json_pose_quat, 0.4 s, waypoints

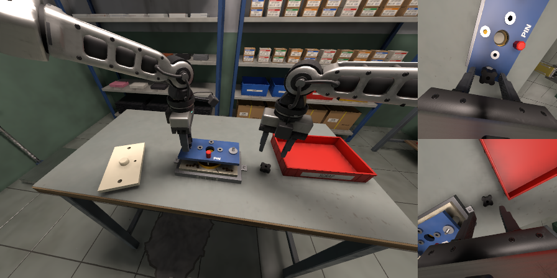R 431 -184 102, 0 0 -100, -37 -93 0, 52. L 463 81 103, 0 0 -100, -100 0 0, 52. Base. Head 1 40. Camera 125 2 399, 76 2 -64, 2 -100 0
{"right": {"position": [0.431, -0.184, 0.102], "rotation": [0.001, -0.982, 0.188, 0.001], "gripper": 0.052}, "left": {"position": [0.463, 0.081, 0.103], "rotation": [0.001, 0.707, -0.708, 0.002], "gripper": 0.052}, "base": [0.000, 0.000, 0.000], "head": [0.023, 0.700]}

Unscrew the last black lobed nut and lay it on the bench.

{"left": {"position": [0.463, 0.080, 0.102], "rotation": [-0.001, 0.500, -0.866, 0.001]}}
